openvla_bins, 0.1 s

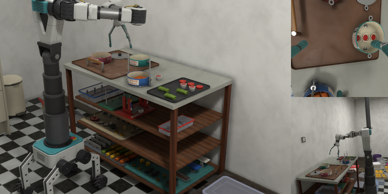R -157 -374 2913, 13 80 58, 97 -22 8, 161, tips 0 -87 200, 75 44 200, -75 44 200. Base. Camera 995, 0 -92 -39

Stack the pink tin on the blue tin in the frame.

114 126 146 122 116 124 247 128 128 128 128 128 128 128 128 128 128 128 128
